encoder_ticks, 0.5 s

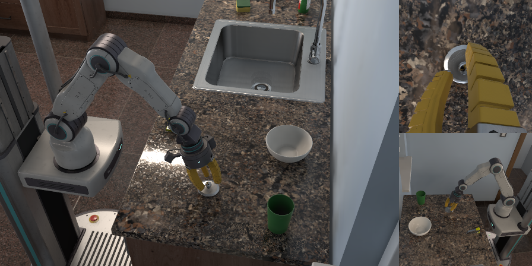R joints 6 29 111 22 -30, 521 -50 37, 30 -3 -95, 38 -91 15, 39. Torso joints 483. Camera 710 -963 1132, -16 70 -69, 98 20 -2
2120,2375,3313,2303,1708,39,483

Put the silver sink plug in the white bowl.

2120,2414,3305,2271,1707,0,483
